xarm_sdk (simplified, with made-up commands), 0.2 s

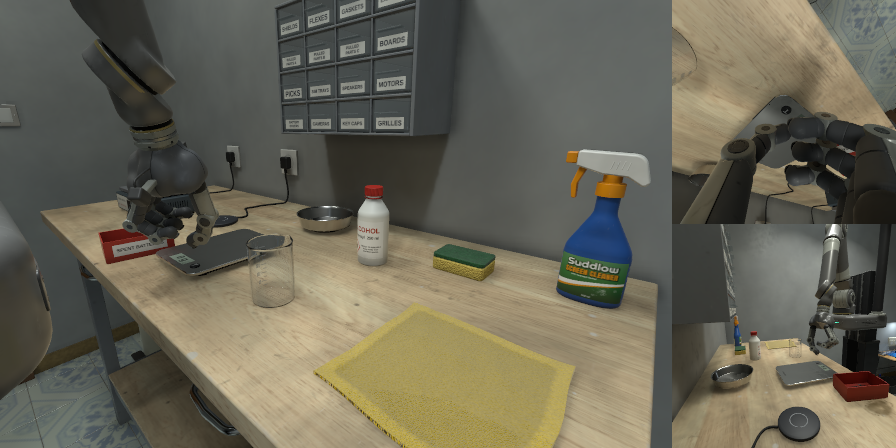R 393 270 956, 25 21 -95, -64 77 0, 0, tips 0 -2 174, 30 13 134, 0 19 139, -30 14 135. Camera 151 -307 1147, 70 65 -29, 68 -73 -1
arm.set_servo_cartesian([393.1, 270.0, 956.4, 179.9, 19.0, -140.5])
arm.set_gripper_position(0)
arm.move_thumb(0.0, -2.4, 174.2)
arm.move_index(30.3, 12.9, 134.3)
arm.move_middle(0.0, 18.5, 138.8)
arm.move_ring(-30.3, 13.5, 135.4)

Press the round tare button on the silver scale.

arm.set_servo_cartesian([393.2, 270.1, 949.3, 179.9, 19.0, -140.5])
arm.move_thumb(0.0, -2.5, 175.0)
arm.move_index(30.3, 14.5, 132.0)
arm.move_middle(0.0, 16.4, 133.6)
arm.move_ring(-30.3, 14.0, 131.8)
